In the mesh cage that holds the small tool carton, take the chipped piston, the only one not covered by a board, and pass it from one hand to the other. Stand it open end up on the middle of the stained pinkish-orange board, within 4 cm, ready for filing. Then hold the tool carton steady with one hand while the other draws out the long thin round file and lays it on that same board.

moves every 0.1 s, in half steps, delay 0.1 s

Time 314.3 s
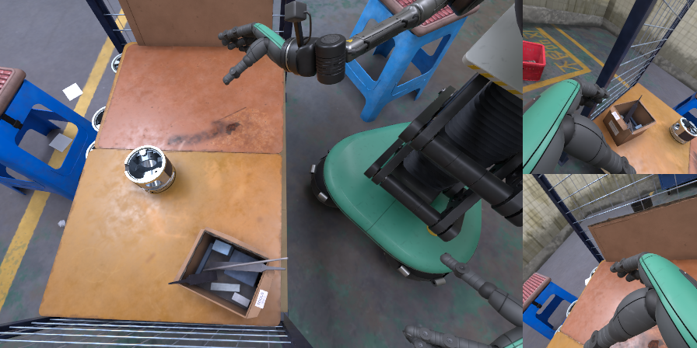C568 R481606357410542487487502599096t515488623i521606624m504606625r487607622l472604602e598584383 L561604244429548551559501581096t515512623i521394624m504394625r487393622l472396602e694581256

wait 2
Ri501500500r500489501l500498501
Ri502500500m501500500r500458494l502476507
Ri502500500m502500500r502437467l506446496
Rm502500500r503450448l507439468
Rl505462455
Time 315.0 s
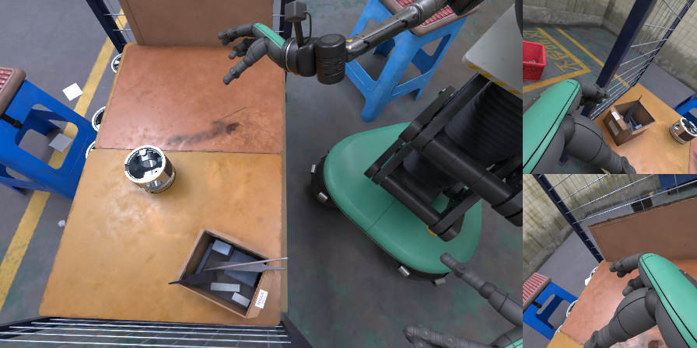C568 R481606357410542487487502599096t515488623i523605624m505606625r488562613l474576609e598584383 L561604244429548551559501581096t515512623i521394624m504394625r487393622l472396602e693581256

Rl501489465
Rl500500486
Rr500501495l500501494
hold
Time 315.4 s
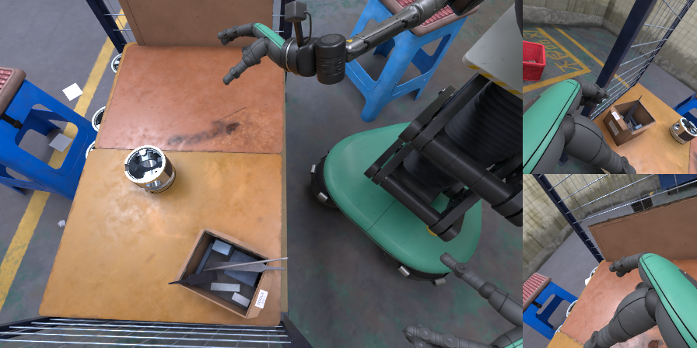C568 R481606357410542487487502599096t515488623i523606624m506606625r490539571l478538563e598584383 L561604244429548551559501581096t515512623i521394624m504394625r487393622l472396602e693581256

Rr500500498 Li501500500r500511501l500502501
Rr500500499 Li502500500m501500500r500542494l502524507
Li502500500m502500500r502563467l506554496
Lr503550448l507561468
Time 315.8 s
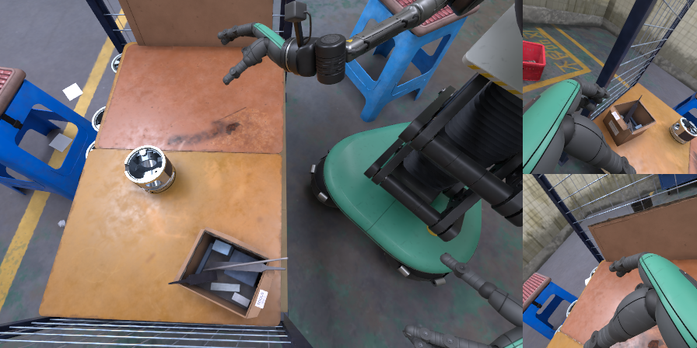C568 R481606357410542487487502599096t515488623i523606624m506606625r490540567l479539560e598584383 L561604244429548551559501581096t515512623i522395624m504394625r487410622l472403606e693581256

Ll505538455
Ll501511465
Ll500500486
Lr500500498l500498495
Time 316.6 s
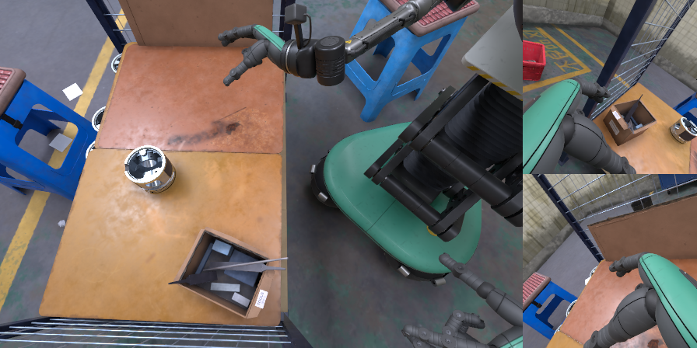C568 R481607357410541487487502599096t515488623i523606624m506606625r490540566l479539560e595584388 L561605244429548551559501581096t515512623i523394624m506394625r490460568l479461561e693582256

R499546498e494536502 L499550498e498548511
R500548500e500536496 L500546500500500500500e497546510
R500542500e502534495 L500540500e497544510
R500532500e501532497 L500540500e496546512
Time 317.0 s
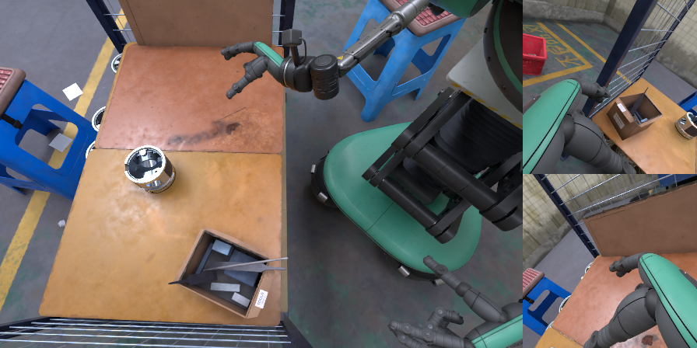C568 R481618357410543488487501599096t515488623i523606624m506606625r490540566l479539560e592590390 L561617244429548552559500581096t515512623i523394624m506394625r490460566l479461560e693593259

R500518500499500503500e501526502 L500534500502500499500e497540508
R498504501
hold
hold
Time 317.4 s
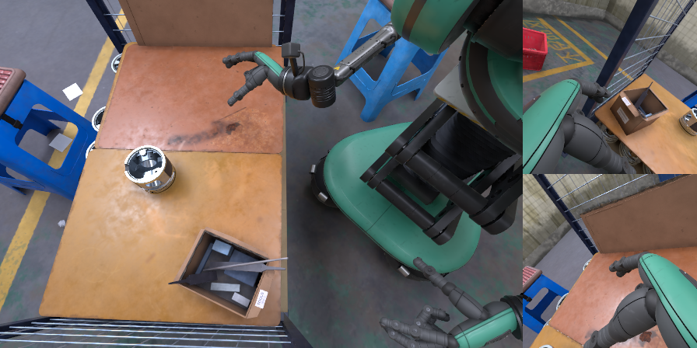C568 R481623357410542487487502599096t515488623i523606624m506606625r490540566l479539560e593595390 L561624244430548552559499581096t515512623i523394624m506394625r490460566l479461559e692601260

hold
hold
R492500495504496500500t500503501i500494501m500497500
R484498491510492498500t500509501i500488501m500491500
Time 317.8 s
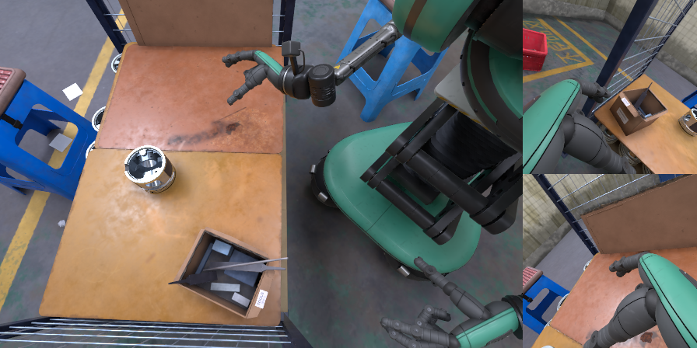C568 R481623357410542487487502599096t515488623i523606624m506606625r490540566l479539560e592595390 L561624244430548552559499581096t515512623i523394624m506394625r490460566l479461559e692600260

R468498484518484497500t500512501i501486501m500488500
R455496476525476497500t500511500i501488500m500488500e450502525
R446496469531468497500t500511500i500489500m500488500e437498530
R442498466533464496500t500513500i500489500m500488500e431492532
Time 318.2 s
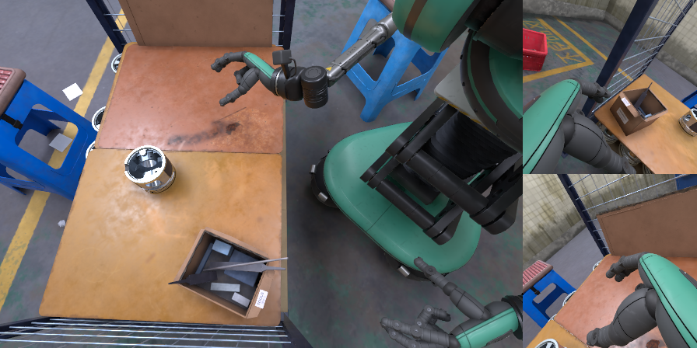C568 R474622353412545482476490596077t515500624i524590626m506594625r490540566l479539560e585596393 L561624244430548552559499581096t515512623i523394624m506394625r490460566l479461559e692600260

R444502464535464495500t500507500i500496500m500489500e430492529
R447504460537464495500t500505500i500496500m500495500e428488525
R450508459537464495500t500504500m500496500e427484523
R453510460535464497500t500502500i500498500m500499500e429478521
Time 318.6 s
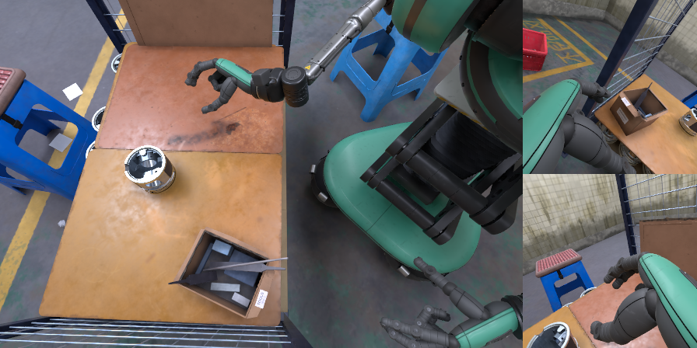C568 R463623345420553473451468581056t515510624i524581626m506581625r490540566l479539560e571595399 L561624244430548552559499581096t515512623i523394624m506394625r490460566l479461559e692600260

R455518461535464495500t500508499i500496499m500495499r500500498l500501498e430476518
R458520462535464495500t500501500i500499500m500499500r500500499l500500499e431472515
R462526463535464495500i500501500r500500501e431472511
R467528463537464497500t500498500r500500501e433470508
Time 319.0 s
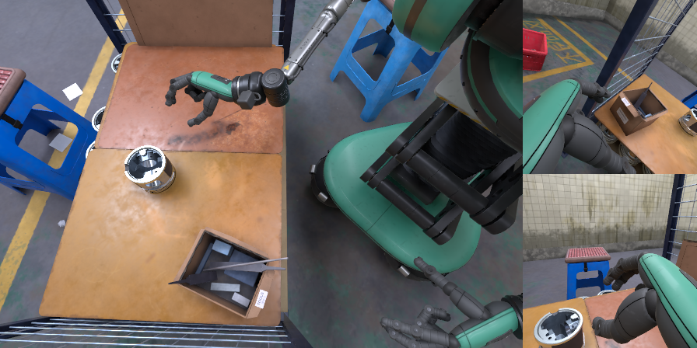C568 R453627336429563468432451555046t515516624i524577625m506578625r490540565l478539559e555590403 L561624244430548552559499581096t515512623i523394624m506394625r490460566l479461559e692600260

R470534466537464495500m500501500l501500501e433468504
R471536468535464495500e434466499
R473540469535464495500e434466495
R477544472535464495500e434466491
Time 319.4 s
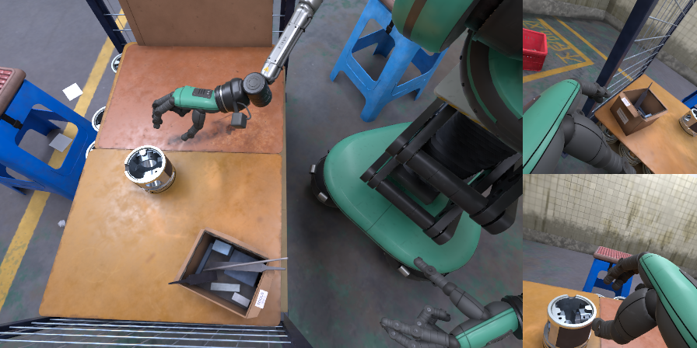C568 R446634329440574470420443520050t515514624i524579625m506579625r490540566l479539560e541583404 L561624244430548552559499581096t515512623i523394624m506394625r490460566l479461559e692600260

R480546475535466495500e436466488
R483546478535466495500e438468483
R487542483531470497500e449472483
R491532488525476497500e459478483
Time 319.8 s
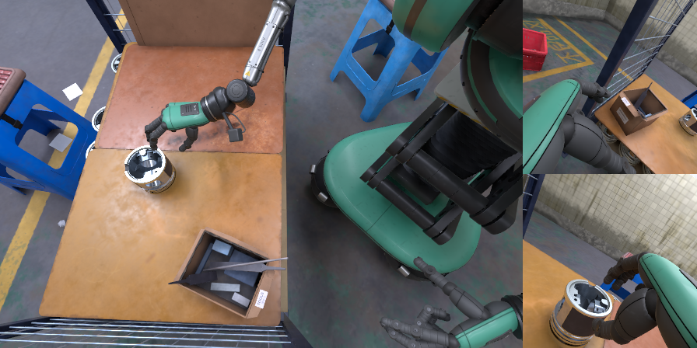C568 R442645323449583476418445484050t515514624i524579625m506579625r490540566l479539560e527576401 L561624244430548552559499580096t515512623i523394624m506394625r490460566l479461559e692600260

R495522493516484498500e475486490
R497512497508492499500e485492495
hold
hold
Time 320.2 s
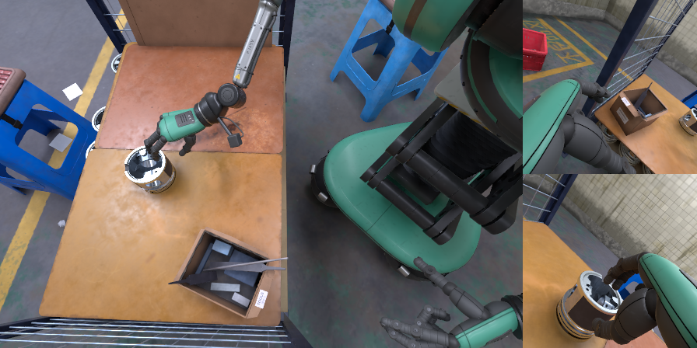C568 R441650322453586481420449467050t515514624i524579625m506579625r490540566l479539560e521573399 L561624244430548552559499580096t515512623i523394624m506394625r490460566l479461559e692600260

hold
hold
R494506502
R488514507
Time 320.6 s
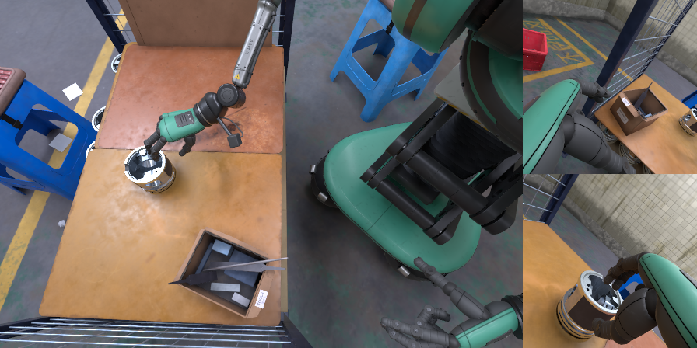C568 R441650322453586481420449467050t515514624i524579625m506579625r490540566l479539560e521573399 L561624244430548552559499581096t515512623i523394624m506394625r490460566l479461559e692600260

R480524510500502500500
R478534510
R484540508500502500500
R493542505
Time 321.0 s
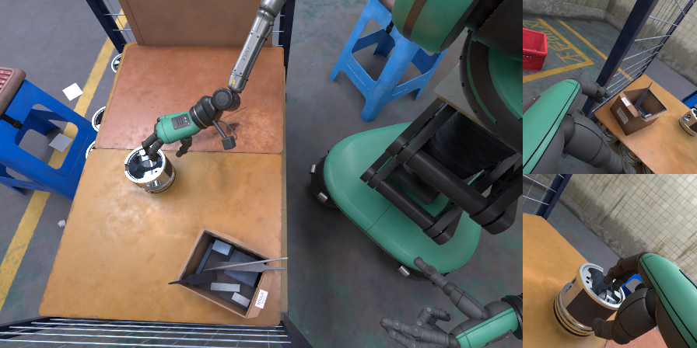C568 R437656324453586482420450468050t515514624i524579625m506579625r490540566l479539560e521578397 L561624244430548552559499580096t515512623i523394624m506394625r490460566l479461559e692600260

R499538503
R502534499e510528488
R504526499
R506516498
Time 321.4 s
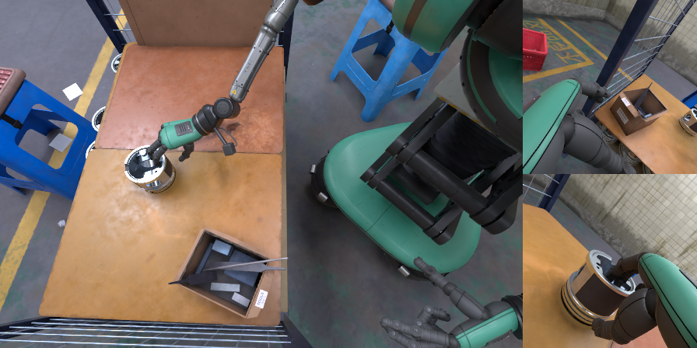C568 R436664324453586482420449468050t515514624i524579625m506579625r490540566l479539560e524586394 L561624244430548552559499581096t515512623i523394624m506394625r490460566l479461559e692600260

R515510494499504498500
R523502487500508500500
R537500480500514500500
R551500472500520500500
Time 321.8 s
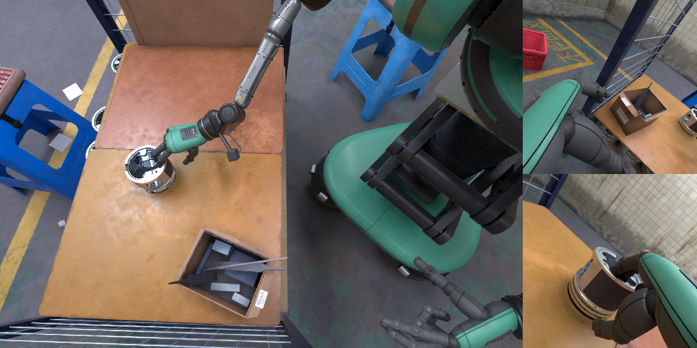C568 R439666322452586484418449472051t515514624i523582625m506579625r490540566l479539560e525589393 L561624244430548552559499580096t515512623i523394624m506394625r490460566l479461559e692600260

R560500467500522500500i501496500
R561500464500522500500i501495500e524536485
R561500464502522499500i502495500 L500500500
R559502465502520499500i502494500
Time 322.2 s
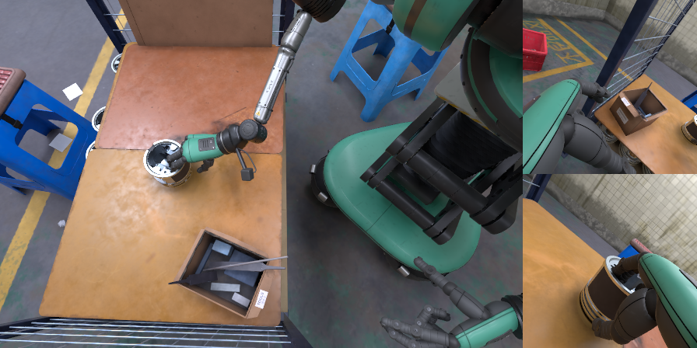C568 R450665317450586492415450487051t515514624i522582625m506579625r490540566l479539560e530595391 L561624244430548552559499580096t515512623i523394624m506394625r490460566l479461559e692600260

R559502465500520500500i502494500
R559502465500520500500i501494500
R560500467502518499500i501493500
R561502469503516501500e528536468
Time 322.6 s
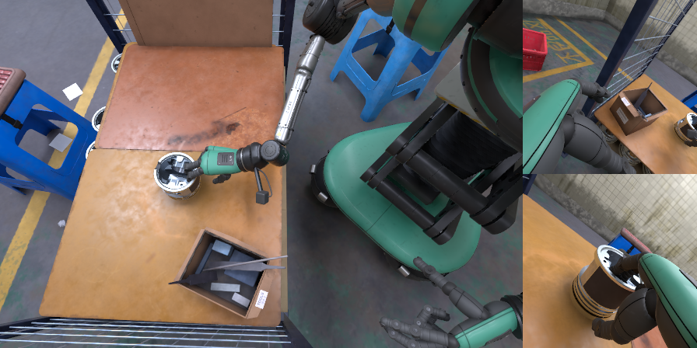C568 R462666310450587500413450500052t515514624i524582625m506581625r490540566l479539560e537604386 L561624244430548552559499580096t515512623i523394624m506394625r490460566l479461559e692600260

R559502469501516502500i500493500
R559500469500516500500m500496499
R557498470500514500500i499493499 L502498499
R551500472502512499500
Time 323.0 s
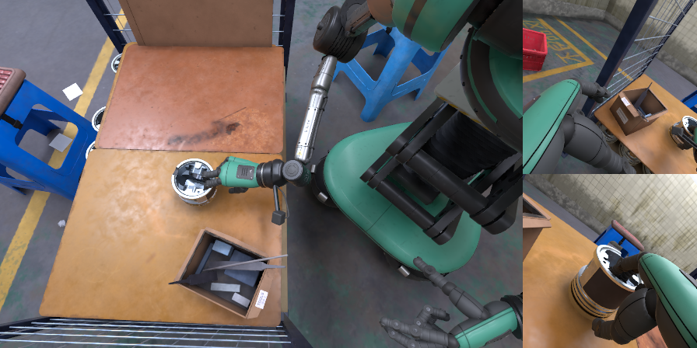C568 R472665305450586505414449510051t515514624i525580626m506580625r490540566l479539560e544612378 L561624244430548552559499580096t515512623i523394624m506394625r490460566l479461559e692600260

R532496482500510500500i499498499m501500500
R516488492i500498500
R506470498m500501500
R498450501
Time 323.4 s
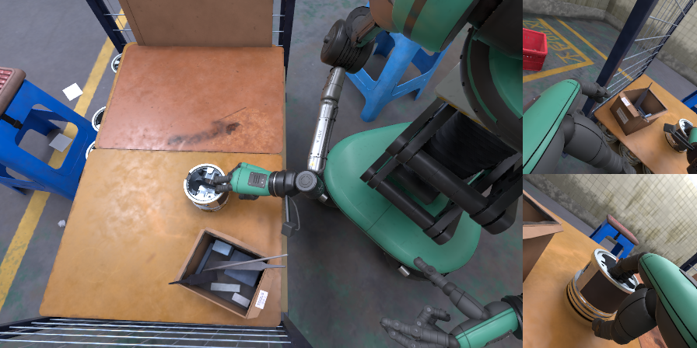C568 R479664301451587509415450516049t515514624i524578625m507579625r490540566l479539560e548615374 L561624244430548552559499580096t515512623i523394624m506394625r490460566l479461559e692600260

R496432501i500498500e486490514
R498426501i499500500e485490512
R498438501i500503500e490494508
R498458501i500503500e494496502
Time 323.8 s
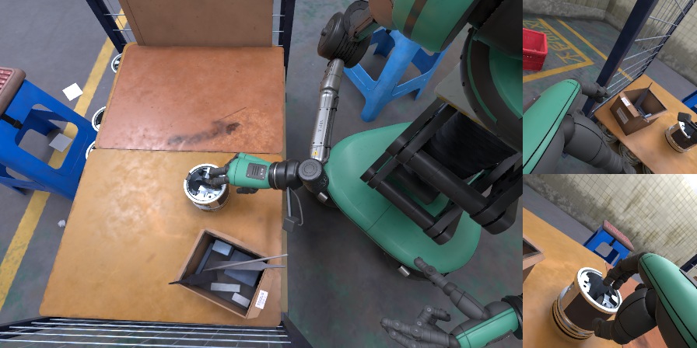C568 R479650301451587508415450516048t515514624i524576625m506580625r490540566l479539560e546614376 L561624244430548552559499581096t515512623i523394624m506394625r490460566l479461559e692600260

R498480501
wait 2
L500500500
Rt500503500i500497500m500498500 Lt500497501i500506501m500503500
R492500495500494500500t500508500i500492500m500492500 Lt500492501i500511501m500508500
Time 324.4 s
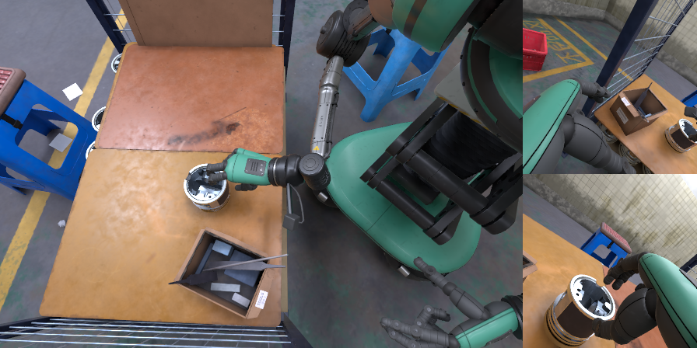C568 R479646301451586509415450515050t515514624i524579625m506580625r490540566l479539560e546613377 L561624244430548552559499580096t515512623i523394624m506394625r490460566l479461559e692600260

R479502489500488500500t500504500i500495500m500495500 Lt500488501i501514501m500512500
R459504481500476500500t500508500i500497500r500500499l500500499 Lt500488500i501512500m500512500
R444504476500466500500t500500501i500498500m500499500r499500500l499500500 Lt500489500i500511500m500512500
R434504472500458500500t500503500i500495500m500496500l499500500 Lt500488500i500511500m500512500
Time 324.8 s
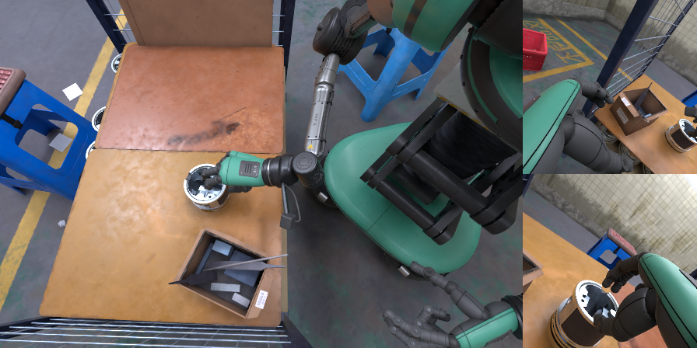C568 R476647299450586506414450510038t515520624i524573625m506574625r490540566l479539560e542611378 L561624244430548552559499581081t515502624i524408626m506404625r490460566l479461559e692600260

R431502470498452501500t500504500l500500501e437450532 L498500501t500486500i500512500m500512500
R435500475498448501500m500496500l501500500e434438535 L491500505496502500500t500488500i500512500m500512500
R441496480497448499500t500508498i499497499m500497499r501500499l501500499e438434534 L478502510492504501500t500489500i500512500m500512500
R450492487499448498500t501517496i499492498m500492498r501500497l501500497 L459504522487508500500t500491500i500506500m501511500
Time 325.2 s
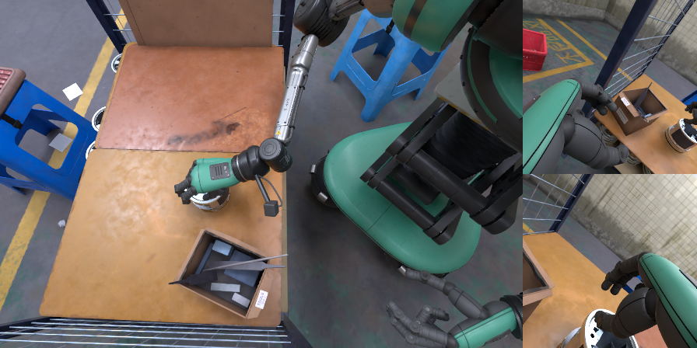C568 R460648292451586488417449478029t515525624i524568625m506570625r489540566l478539560e530602384 L561624244430549552560500580047t515485624i524424626m506421625r490460566l479461559e691601260

R458490490498448501500t499500500i500499500m500500501r501500500l501500500 L437506532481512501500t500492500i500504500m501505500
R467488497498448501500t500503500i500498500m500498500r500500499l500500499 L420504543475516503500t500497500m500504500
R474488504497450499500t499491502i501505501m500503501r500500502l500500502 L409504554471520502500t500501500m500501500
R483488511499450498500l500500501 L405502559468520501500t500497499i500503499m500504499r500500499l500500499
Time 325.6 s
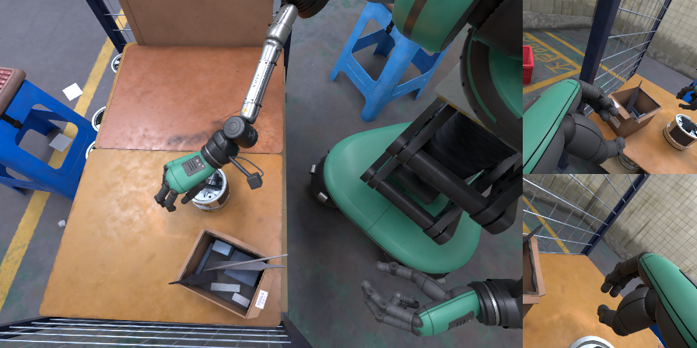C568 R451646289459586470430449449018t515532623i523564625m506567625r491540565l479539559e520588390 L548625251434555551566511574029t515476624i524432626m507431625r490460566l479461559e680611262

R489486517500450500500 L406502561467520502500t500498500i500500499m500501500l500500501
R498486522500448500500 L409502564467520504500l500500501
R505486526499448498500 L410504566467522504500i500499500e406526484
R510486533499448498500 L412508567467522504500m500499500e407518456
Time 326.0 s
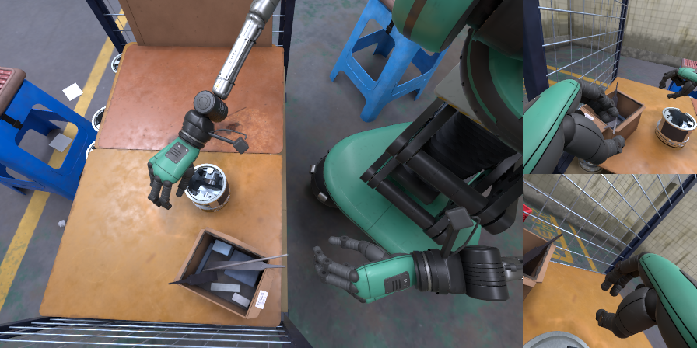C568 R449644292472586458454450427026t515526624i524568625m506568625r490540566l479539560e517580393 L528627264440566546576528559026t515474624i524433625m506433625r490460566l479461560e659621263

R515488539497450499500 L413514565467522502500i500500501e405510452
R520488546497450499500 L416522566467522502500e404504472
R524488551500450500500 L414524567465522503500e404498489
R526490557500448500500 L415532569463522503500e403492498
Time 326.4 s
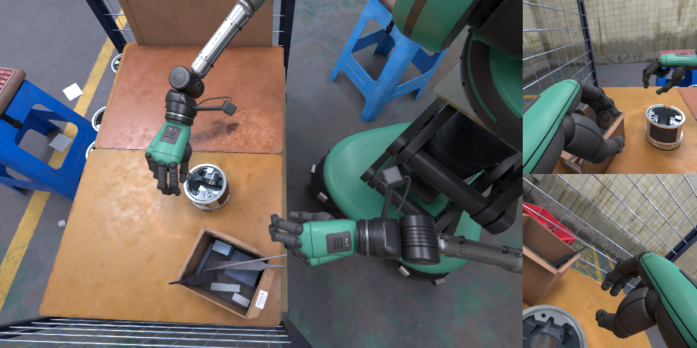C568 R453641300490586451483450415026t515526624i524568625m506568625r490540566l479539560e517578394 L510630277446575538583541537027t515474624i524432626m506432625r490460566l479461560e638624255

R528492562499448498500 L417538568463524503500e402486496
R528492569499448498500 L418546567463524503500e399476481
R528492575499448498500 L420550565463524503500e392462470
R528494579499450498500 L426552558465524503500e391450473
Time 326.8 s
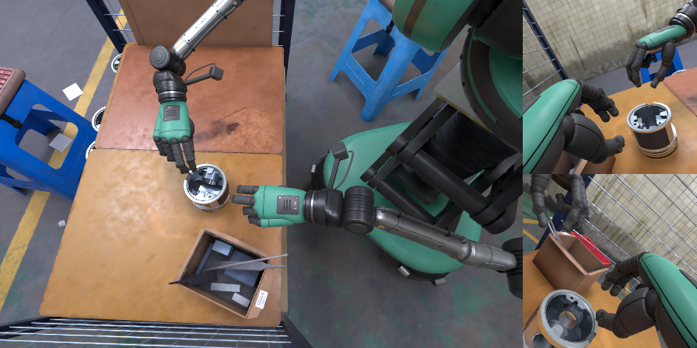C568 R459639313508586450515450415026t515526624i524568625m506568625r490540566l479539560e514575392 L492638291450583525586549509027t515474624i524432626m506432625r490460566l479461560e617621253

R526494580500452500500 L435550550469522503500e400446484
R522496569502460499500 L452540537477516502500e422452497
R517496551501468497500 L466528523484510502500e446464503
R511498530499480498500 L483514513492506501500e468478501
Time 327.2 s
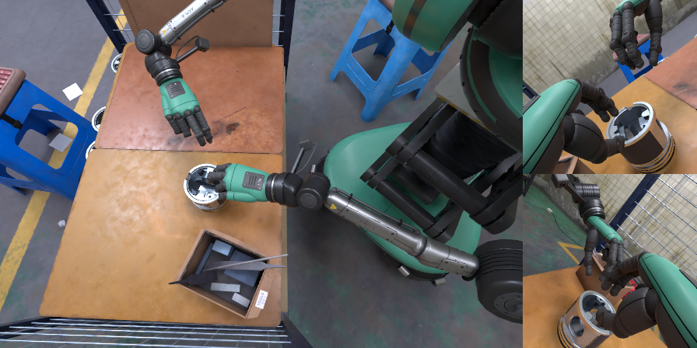C568 R465639329524586456542450425026t515526624i524568625m506568625r490540566l479539560e511575390 L478648301451586513585550484027t515474624i524432626m506432625r490460566l479461560e596610250

R507500512500490500500 L495506504e486488497
R503500503 Le496494495
hold
hold
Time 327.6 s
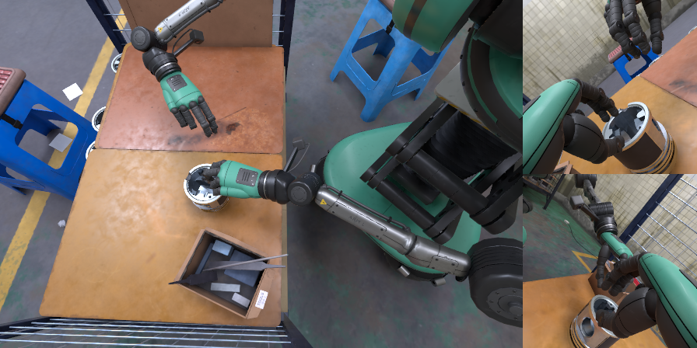C568 R466638334528586458549450429026t515526624i524568625m506568625r490540566l479539560e510576388 L476650303451587511584550480027t515474624i524432626m506432625r490460566l479461560e592607250

hold
L501506497
L500516496
L499528492e495496498
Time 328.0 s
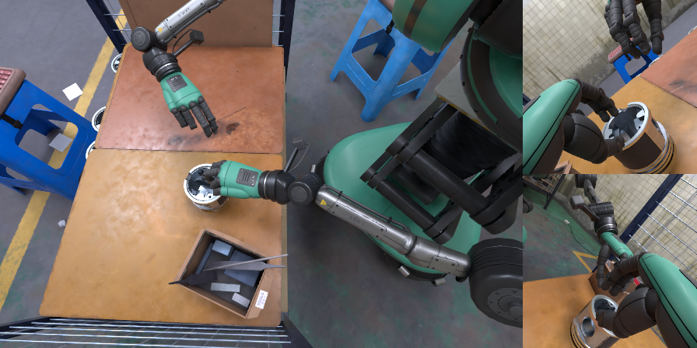C568 R466638334528586458549450429026t515526624i524568625m506568625r490540566l479539560e510576388 L476651303451587511584550480027t515474624i524432626m506432625r490460566l479461560e592607250

L498534490e490492495
L497536493e491494505
L497536497500502500500
L498534501
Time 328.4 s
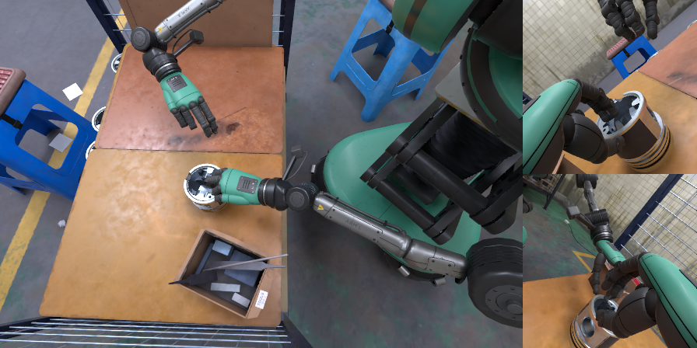C568 R466638334528586458549450429026t515526624i524568625m506568625r490540566l479539560e510576388 L475657301451587511584550481027t515474624i524432626m506432625r490460566l479461560e591606251

L500532500e497502520
L502530499e497500516
L504524499e500502513
L504516500e501502508
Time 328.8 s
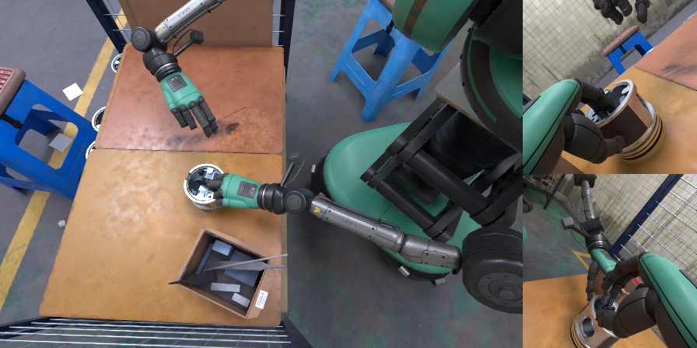C568 R466638334528586458549450429026t515526624i524568625m506568625r490540566l479539560e510576388 L475664301451587511584550480027t515474624i524432626m506432625r490460566l479461560e590606255

L504508499e501500502
L502504499
hold
hold
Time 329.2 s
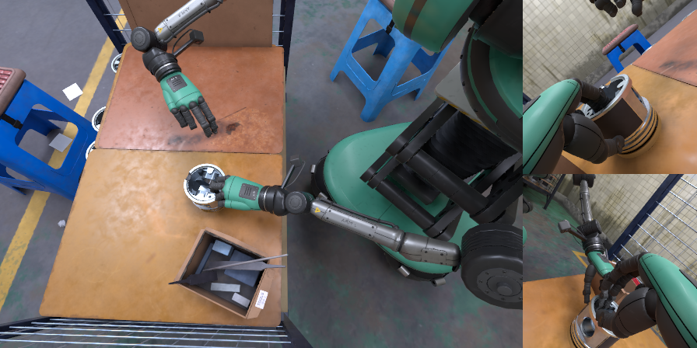C568 R466638334528586458549450429026t515526624i524568625m506568625r490540566l479539560e510576388 L476667301451587511584550480027t515474624i524432626m506432625r490460566l479461560e591607256

hold
hold
hold
L500496500
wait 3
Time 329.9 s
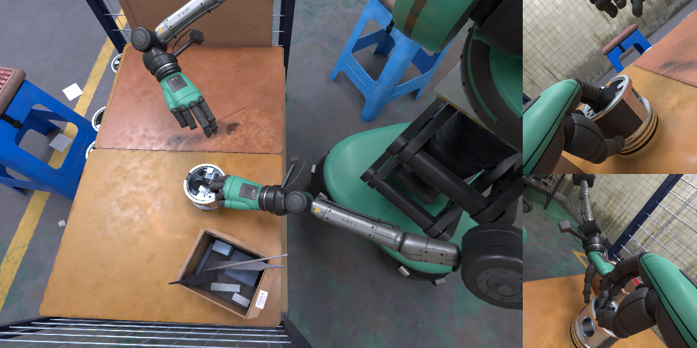C568 R466638334528586458549450429026t515526624i524568625m506568625r490540566l479539560e510576388 L476667301451587511584550480027t515474624i524432626m506432625r490460566l479461560e591607256

Lt500495500i500506500m500505500
hold
Lt500495500i500506500m500505500
Lt500496500i500504500m500505500
Lt500496500i500501499m500505500
